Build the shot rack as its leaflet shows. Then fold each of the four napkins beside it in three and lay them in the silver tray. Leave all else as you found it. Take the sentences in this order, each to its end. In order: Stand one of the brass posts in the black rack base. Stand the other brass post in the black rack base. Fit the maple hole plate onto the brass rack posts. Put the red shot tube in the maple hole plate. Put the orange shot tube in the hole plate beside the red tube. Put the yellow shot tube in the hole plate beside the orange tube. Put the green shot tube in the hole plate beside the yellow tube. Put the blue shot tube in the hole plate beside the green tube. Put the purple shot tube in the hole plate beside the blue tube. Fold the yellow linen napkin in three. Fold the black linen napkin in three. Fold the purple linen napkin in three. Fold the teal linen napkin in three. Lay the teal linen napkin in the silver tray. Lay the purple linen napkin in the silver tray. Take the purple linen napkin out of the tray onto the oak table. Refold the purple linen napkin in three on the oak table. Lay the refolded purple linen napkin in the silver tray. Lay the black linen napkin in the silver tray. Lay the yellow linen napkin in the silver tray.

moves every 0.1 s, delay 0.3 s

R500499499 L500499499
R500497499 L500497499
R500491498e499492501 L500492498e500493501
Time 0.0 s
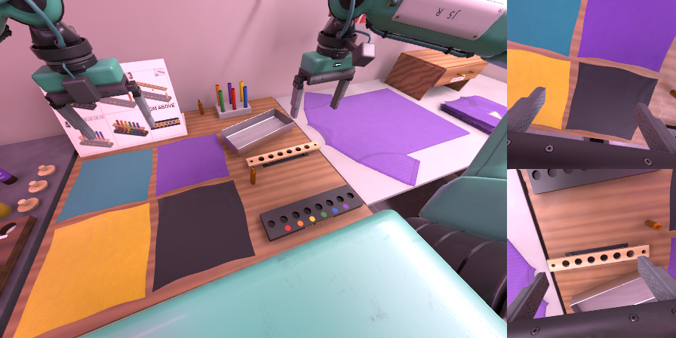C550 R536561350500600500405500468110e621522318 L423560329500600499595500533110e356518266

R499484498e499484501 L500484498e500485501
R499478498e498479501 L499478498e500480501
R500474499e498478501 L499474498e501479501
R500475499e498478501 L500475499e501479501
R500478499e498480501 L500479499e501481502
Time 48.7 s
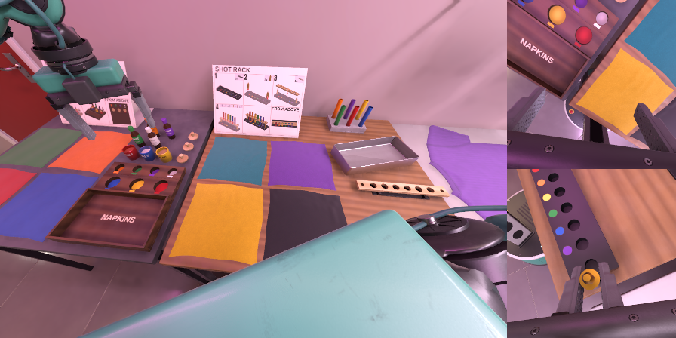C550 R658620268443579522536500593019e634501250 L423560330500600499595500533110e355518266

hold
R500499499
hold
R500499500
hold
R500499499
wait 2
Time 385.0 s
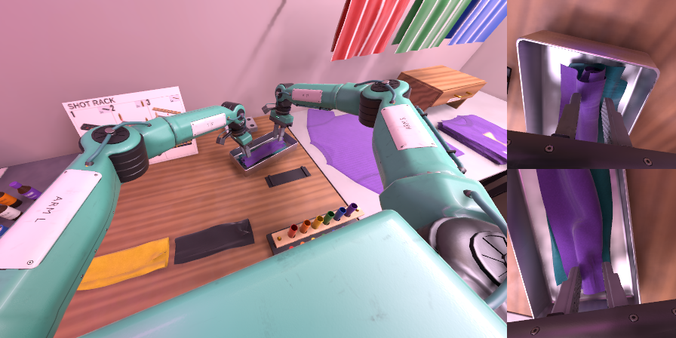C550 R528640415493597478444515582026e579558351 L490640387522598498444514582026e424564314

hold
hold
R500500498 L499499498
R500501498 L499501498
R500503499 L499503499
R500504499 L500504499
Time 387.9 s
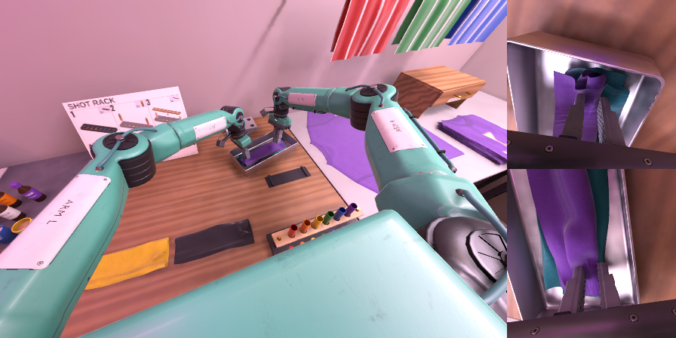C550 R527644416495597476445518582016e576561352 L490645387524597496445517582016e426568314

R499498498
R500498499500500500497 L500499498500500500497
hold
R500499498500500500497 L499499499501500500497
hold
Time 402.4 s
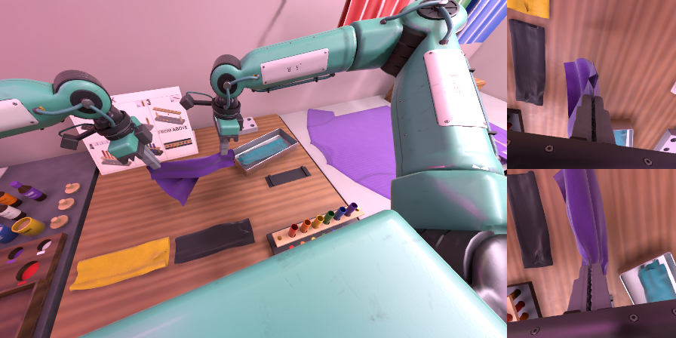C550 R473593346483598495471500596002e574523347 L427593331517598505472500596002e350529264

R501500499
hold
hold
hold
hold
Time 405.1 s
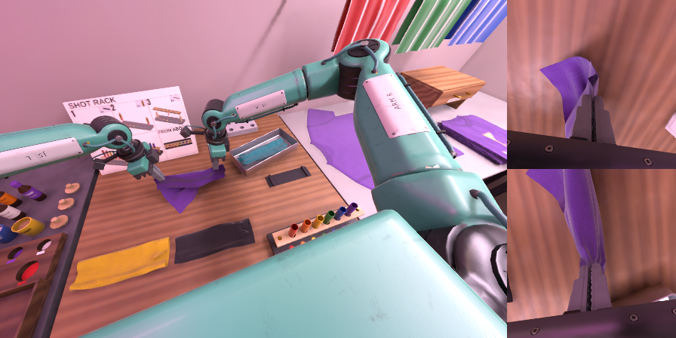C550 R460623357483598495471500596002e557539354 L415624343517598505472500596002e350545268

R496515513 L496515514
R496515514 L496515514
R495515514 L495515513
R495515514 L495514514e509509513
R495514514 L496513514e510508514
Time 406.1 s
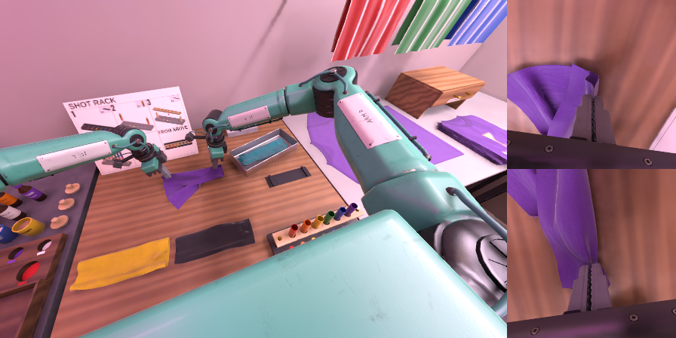C550 R454642374484598495471500596002e548552356 L409642359517598505472500596002e357555279

hold
R501499499500501500500
hold
hold
R500500500500500500533 L500500500500500500533
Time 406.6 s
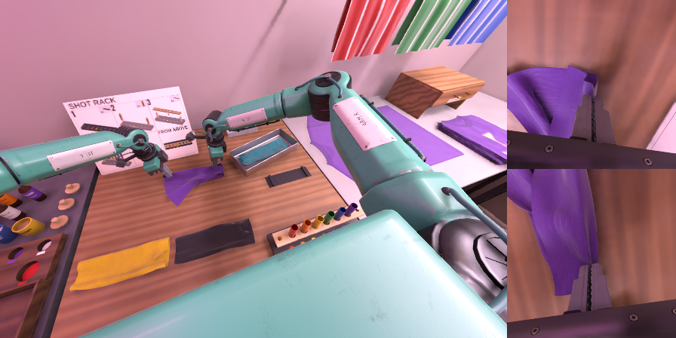C550 R453644377483598495471500596002e546555356 L408644362517598505472500596002e358557281

R499501501 L499500502
R499499503 L499499503
R499495503500501500500 L500496503500501501500
R501492501 L501493500
R502490498501500499500 L501490497500500502500
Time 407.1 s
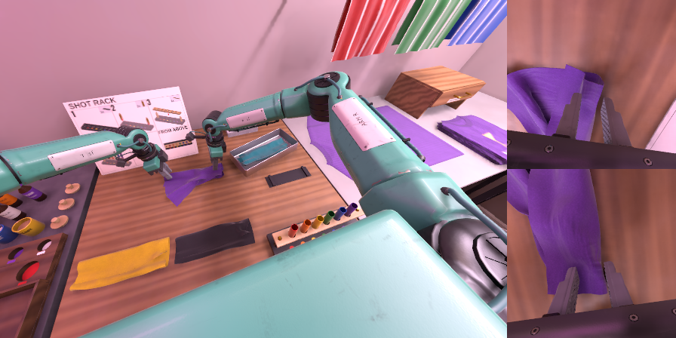C550 R453644377484598495472500596035e546555356 L407645363517598505472500596034e359558281

R502490496501500498500 L501490496
R501491495501500498500 L502491496499500502500
R501493496 L501493497
R502495498 L501495498
L501497498
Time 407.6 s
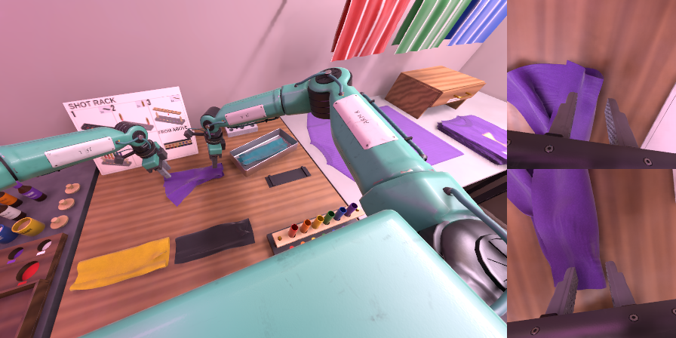C550 R453640377485599496473500596035e545553356 L408641363515599505472500596035e359556281

hold
hold
hold
R502500498500500499497 L500499498500500501493
R504500496501500498500 L500500497500500502500
R505500494501500497500 L499501495499500502500
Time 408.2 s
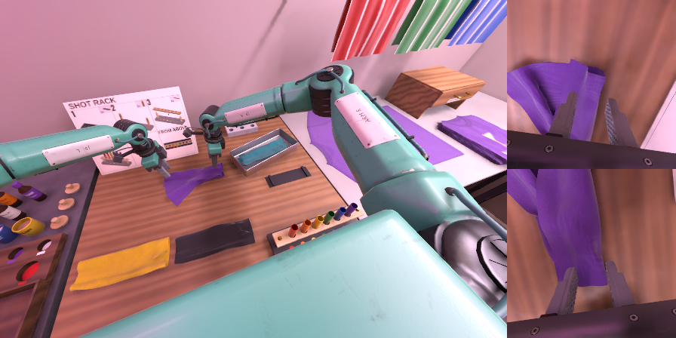C550 R453639377486599496472500596035e546551355 L408640362514599504472500596035e359554281

R507501493501500497500 L498501493499500503500
R508502492501500497500 L497502493499500503500
R508502493502500497500 L497503493499500503500
R507504494501500497500 L498505495499500503500
R505506495500500497500 L500505497
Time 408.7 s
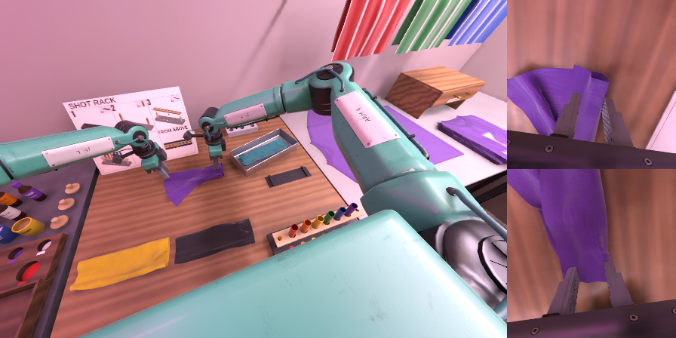C550 R456640374490599497473500596032e545550355 L407640360510599503472500596028e359554281

R503505496 L501504498
R502503498 L501502499
R501502499 L500501499
hold
L501499499
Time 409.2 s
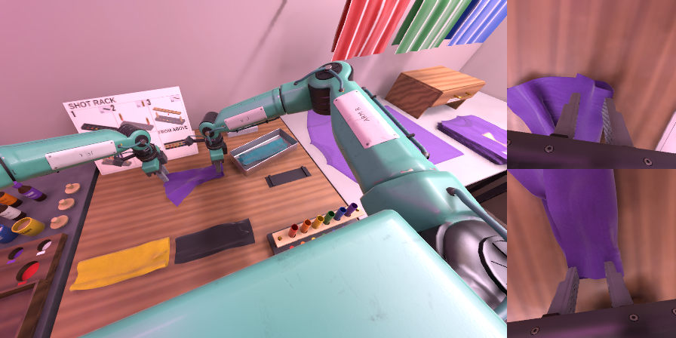C550 R458642372495600498473500596032e545550355 L406643359507600502472500596028e359554281

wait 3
R501501499 L500501499
R501504500 L500504499
R501506500 L500506499
R501506499 L501507499
R501506499 L501507499
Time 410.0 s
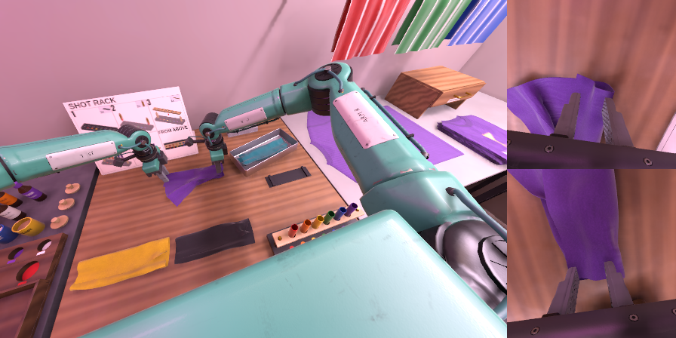C550 R458643372495600498473500596032e545550355 L406644359507600502472500596028e359554281

R501506499 L501506499
R501506499e495501499 L500504499
R501504499e495503500 L500504499e502501505
R501502499e498503500 L500503499
R501501499e498503500 L501502500
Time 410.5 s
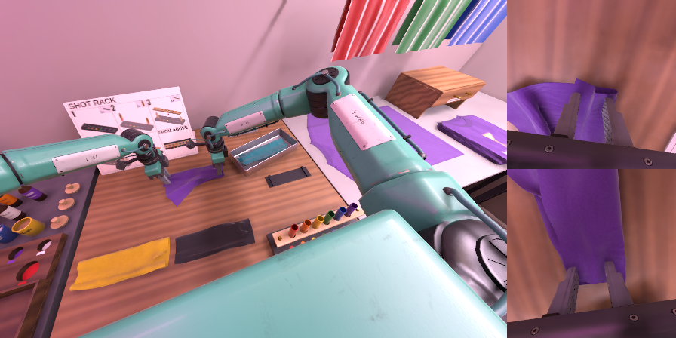C550 R458647372495600498473500596032e544553355 L406648359507600502472500596028e359557282

R501502499
hold
hold
R501501499500500500496 L501501499500500500496
hold
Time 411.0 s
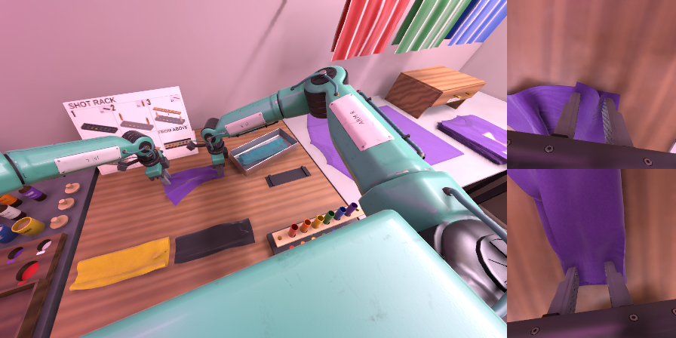C550 R458648372495600498473500596032e543552356 L406649359507600502472500596028e360556283

R501501499500500500496 L501501499500500500496
hold
R501501499500500500496 L501501499500500500496
hold
R501501499500500500496 L501501499500500500496
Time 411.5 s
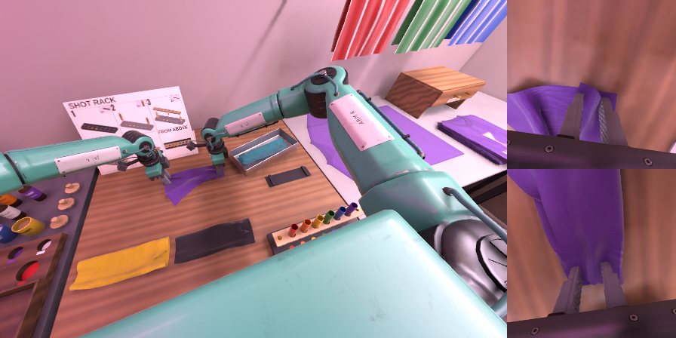C550 R458648372495600498473500596025e543552356 L406649359507600502472500596020e360556283

hold
R501501499500500500496 L501501500500500500497
hold
R501501500500500500496 L501501499500500500497
hold
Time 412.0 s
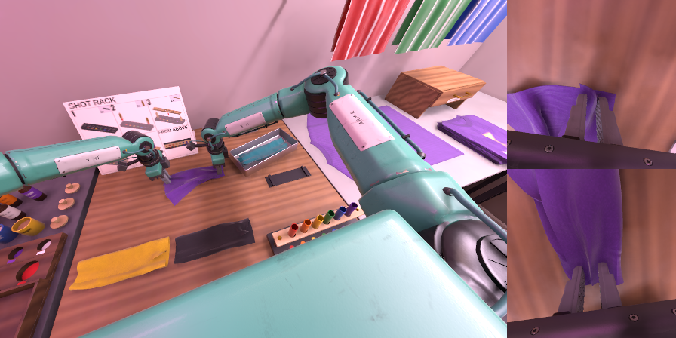C550 R458648372495600499473500596013e543552356 L406649359507600502472500596009e360556283

R500501499500500500497 L501501499500500500497
hold
R501501499500500500497
hold
hold
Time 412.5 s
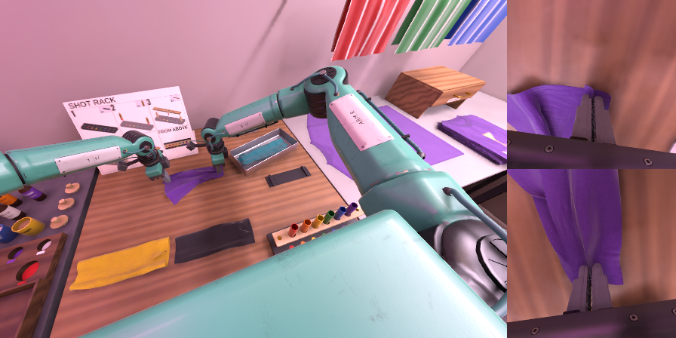C550 R458648372495600499473500596003e543552356 L406649359506600502472500596002e360556283

R501501499500500500505 L501501499500500500505
hold
hold
hold
hold
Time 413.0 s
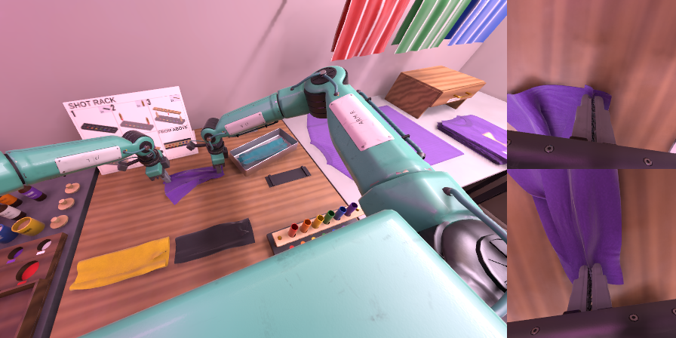C550 R458648373495600499473500596003e543552356 L406649359506600502472500596002e360556283

R501498499 L500498499
R500495500 L500495499
R500490501 L501489499
R500485501 L501484499
R501483500 L501482499
R501483500 L501483499
R500483501 L501483499
R500483502 L501483499
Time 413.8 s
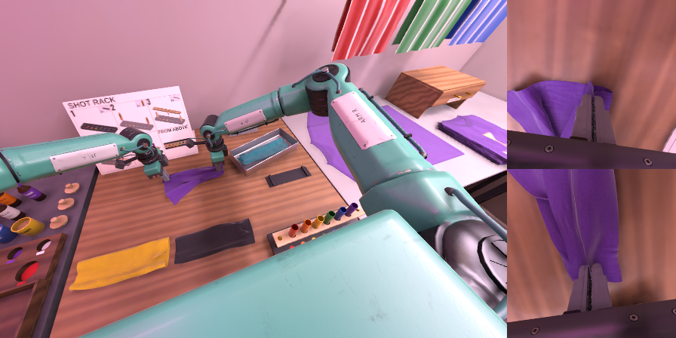C550 R458645373495600499473500596003e544550355 L406645359506600502472500596002e359554281

R500484502 L501483499
R500485501 L501484499
R500488500 L501488499
R501492500 L501492499
R501496500 L501495499
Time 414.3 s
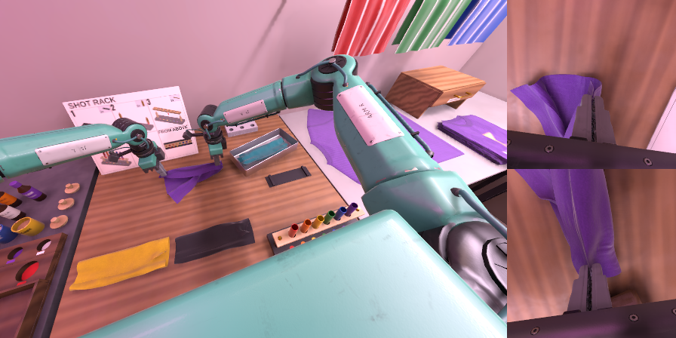C550 R458636374495600499473500596003e545546355 L406637359506600502472500596002e358550280

hold
hold
hold
R500502499 L500501499
R501505499 L500503499
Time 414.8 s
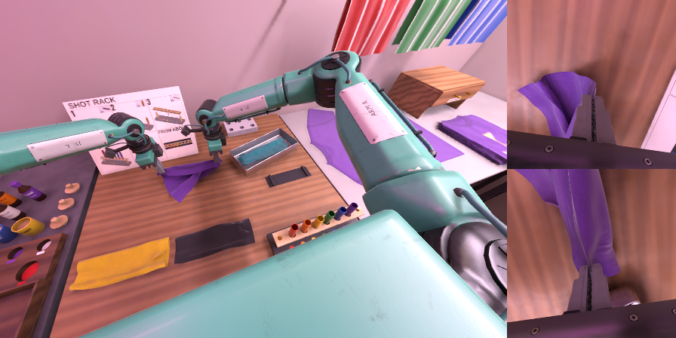C550 R458632374495600498473500596003e546544355 L406633358506600502472500596002e358548280

R501510499 L500506499
R501514499 L501508499
R501516499 L501509499
R501517499 L501509500
R501516499 L501509500
R501515499 L501508499
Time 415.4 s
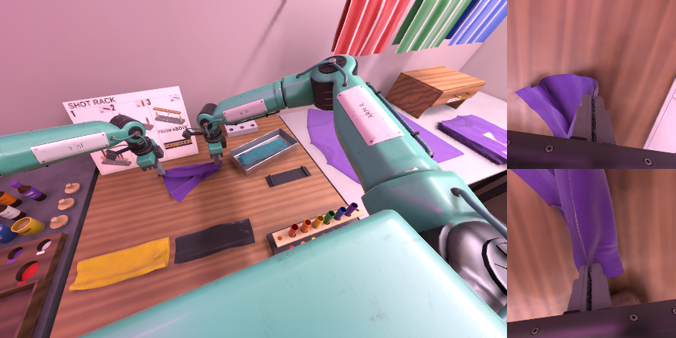C550 R458637374495600498473500596003e545547355 L406636358506600502472500596002e358550280

R501511499 L500506499
R501507499e496505500 L500504499
Re496503500
hold
R501500499 L501499499
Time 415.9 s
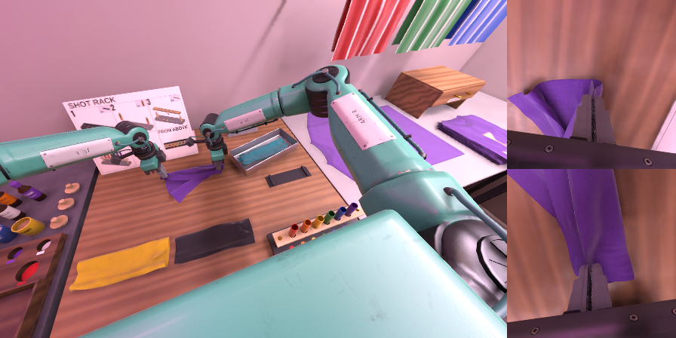C550 R458645374495600498473500596003e544552355 L406641359506600502472500596002e358552281

hold
R501500499500500500533
hold
R501501499
R501501500
R501501500
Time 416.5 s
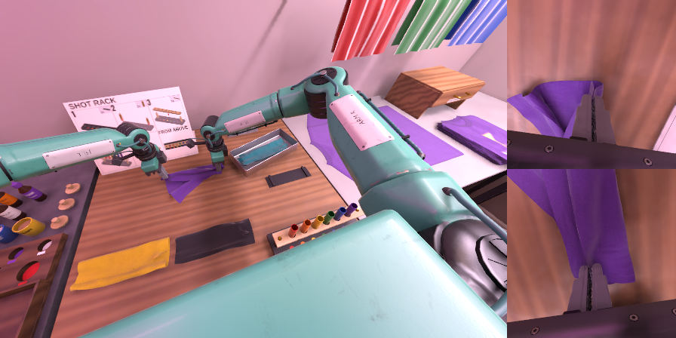C550 R458647374495600498473500596007e543553355 L406642358506600502472500596002e359553281

hold
hold
R500497499
R500495499
R501492498
